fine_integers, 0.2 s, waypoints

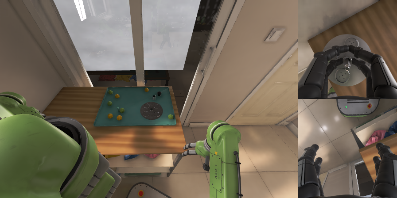R 369 -120 60, 0 0 -100, 0 100 0, 126, tips 18 -74 147, 18 74 147, -18 74 147, -18 -74 147. L 141 759 135, 5 50 -87, 99 -11 0, 0, tips 18 8 143, 18 -4 142, -18 -16 146, -18 16 146. Base. Head 25 46. Camera 104 36 664, 63 29 -72, 42 -91 0
36898,-11951,6014,-3,-31405,12,12610,1842,-7383,14668,1842,7366,14673,-1842,7366,14673,-1842,-7365,14673,14119,75936,13464,-20360,-18303,-5450,0,1842,764,14313,1842,-432,14165,-1842,-1563,14596,-1842,1626,14568,0,0,0,4361,7989

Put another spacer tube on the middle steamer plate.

36966,-12016,5987,-3,-31412,-5,12610,1842,-7381,14669,1842,7362,14674,-1842,7362,14675,-1842,-7362,14674,14124,75950,13571,-20309,-18291,-5473,3081,1842,2330,14699,1842,-2302,14662,-1842,-2454,14666,-1842,2478,14683,-4,15,5,4338,7986
